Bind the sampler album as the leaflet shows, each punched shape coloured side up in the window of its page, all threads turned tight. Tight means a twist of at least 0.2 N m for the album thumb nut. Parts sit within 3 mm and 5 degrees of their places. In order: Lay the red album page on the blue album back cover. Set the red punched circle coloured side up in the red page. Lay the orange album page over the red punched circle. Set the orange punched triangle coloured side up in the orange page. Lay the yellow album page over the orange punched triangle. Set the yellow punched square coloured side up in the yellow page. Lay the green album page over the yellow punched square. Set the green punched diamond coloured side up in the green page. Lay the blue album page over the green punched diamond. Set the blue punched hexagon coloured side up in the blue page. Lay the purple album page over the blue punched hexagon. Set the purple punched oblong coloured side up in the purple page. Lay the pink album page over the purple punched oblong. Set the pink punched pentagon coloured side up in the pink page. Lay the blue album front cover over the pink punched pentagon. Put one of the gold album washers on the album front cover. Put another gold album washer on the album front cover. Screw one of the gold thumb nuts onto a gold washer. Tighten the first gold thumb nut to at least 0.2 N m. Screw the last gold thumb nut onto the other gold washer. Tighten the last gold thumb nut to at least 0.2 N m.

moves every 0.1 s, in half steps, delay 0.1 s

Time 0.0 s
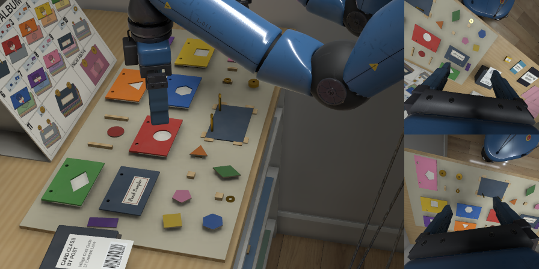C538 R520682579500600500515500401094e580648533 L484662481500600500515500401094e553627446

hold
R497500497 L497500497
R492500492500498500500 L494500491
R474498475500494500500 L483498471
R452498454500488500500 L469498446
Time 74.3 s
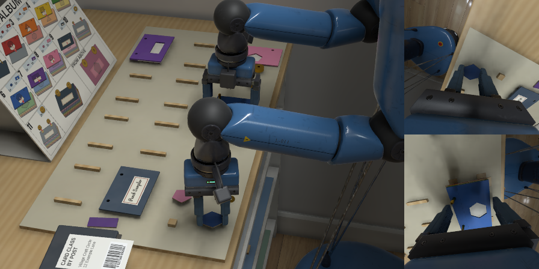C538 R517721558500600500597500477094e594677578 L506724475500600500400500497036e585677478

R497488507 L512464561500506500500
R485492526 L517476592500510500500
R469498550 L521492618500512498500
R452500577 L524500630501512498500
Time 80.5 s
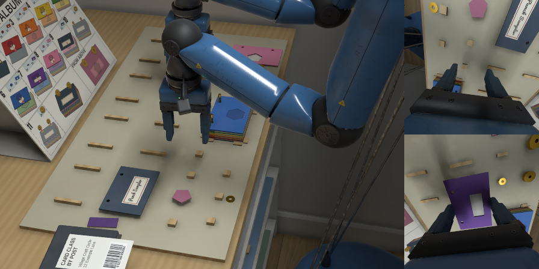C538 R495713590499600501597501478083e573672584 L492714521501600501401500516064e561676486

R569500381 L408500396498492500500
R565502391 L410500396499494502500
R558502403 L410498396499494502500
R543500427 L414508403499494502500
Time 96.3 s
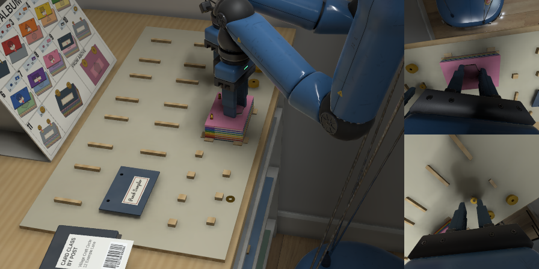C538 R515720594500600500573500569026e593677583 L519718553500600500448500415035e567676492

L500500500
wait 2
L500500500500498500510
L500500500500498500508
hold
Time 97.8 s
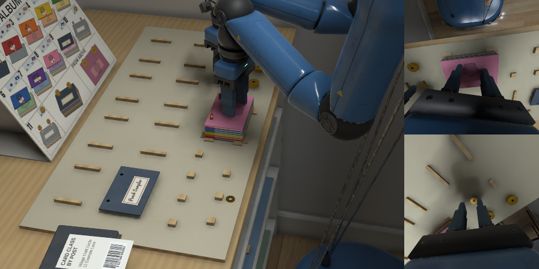C538 R515720594500600500573500569026e593677583 L519716553500600500447500415043e567676492

L447488447500534500540
R500500500 L425496423500550500540
L409500408500560500540
L403500401500564500540
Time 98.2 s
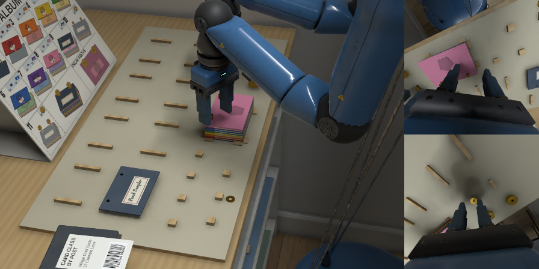C538 R515720594500600500573500569026e593677583 L503714537501600501421501439068e564676489

L401500400499566502526
L401500400499566502500
L401500400499564502500
L403502401499564502500
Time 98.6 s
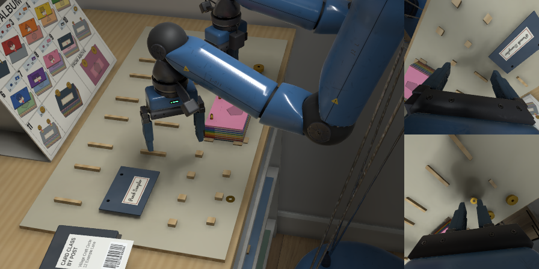C538 R515720594500600500573500569026e593677583 L485714517501600501402501478094e557675487

L413516409498558500500
L425532425498548500500
L451532450499532502500
L476524475499518502500
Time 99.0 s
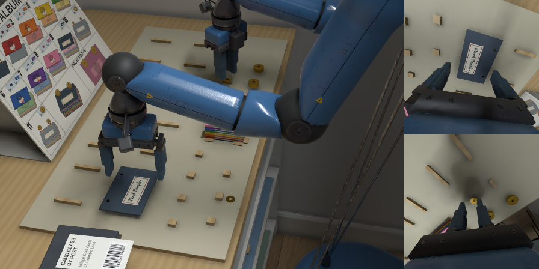C538 R515720594500600500573500569026e593677583 L468718499501600500402501518094e546672484

L490512492
L498504499
hold
hold
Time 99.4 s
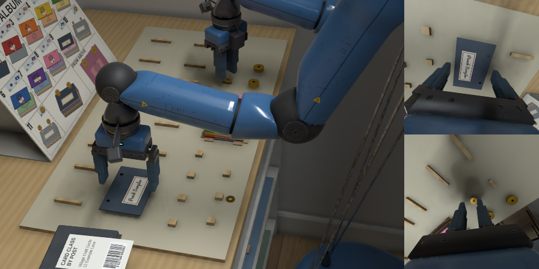C538 R515720594500600500573500569026e593677583 L466721497500600500403500523094e544671484

L500504500
L500510500
L500518500
L502520500502500500495
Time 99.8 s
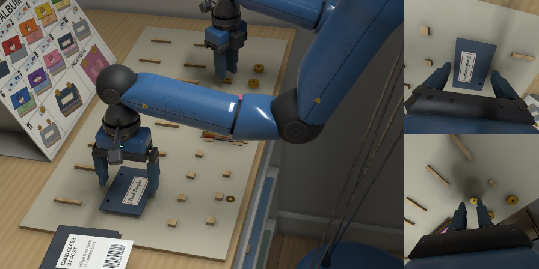C538 R515720594500600500573500569026e593677583 L466723497500600500403500523094e544671484

L502516500
L500508500
L500504500
hold
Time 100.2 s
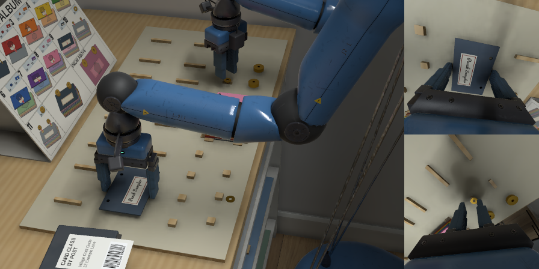C538 R515720594500600500573500569026e593677583 L466726497500600500403500523089e544671483

L500500500500500500496
hold
L500498500500500500493
hold
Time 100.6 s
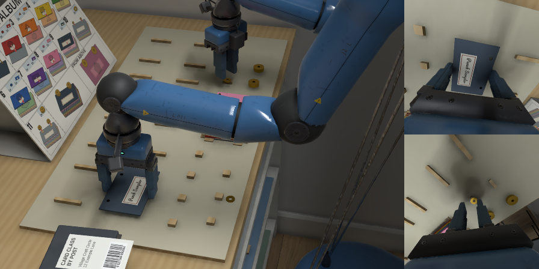C538 R515720594500600500573500569026e593677583 L466726497500600500403500523083e544671483

hold
hold
hold
L500500502500500500492
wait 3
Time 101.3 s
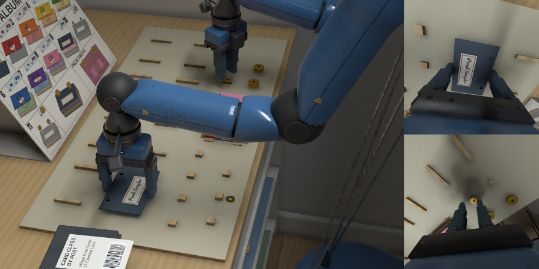C538 R515720594500600500573500569026e593677583 L466726497500600500403500523083e544671483

L502484501
L507468504
L521450522
L541442544
